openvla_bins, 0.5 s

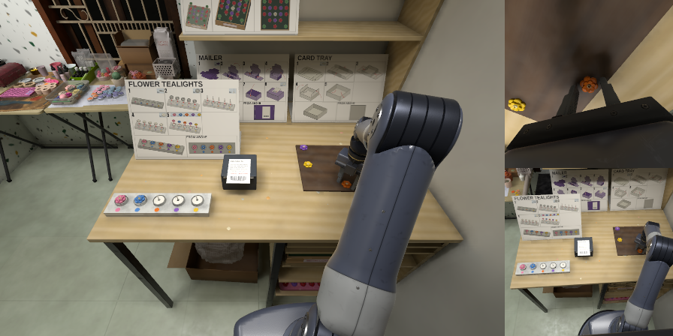R 334 51 808, 1 71 71, 76 46 -46, 42. Base. Head -6 45. Camera 632, 0 -71 -71

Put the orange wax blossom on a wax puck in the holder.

128 128 129 128 128 128 86 128 128 128 128 128
